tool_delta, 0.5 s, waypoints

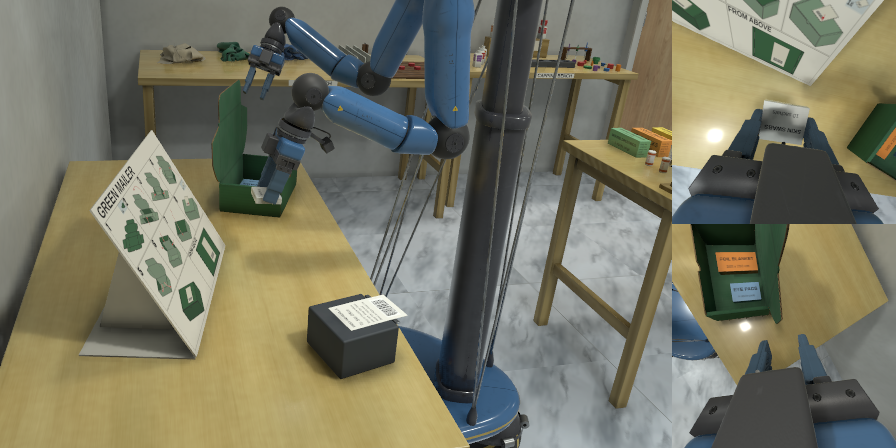R -205 442 1865, -30 85 -44, -95 -28 11, 40. L -110 511 1285, -35 93 -9, -27 -1 96, 59. Base. Camera 671, 3 41 91, 100 -6 0

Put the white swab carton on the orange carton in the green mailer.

R500500500 L476687532485498542490 B500500500
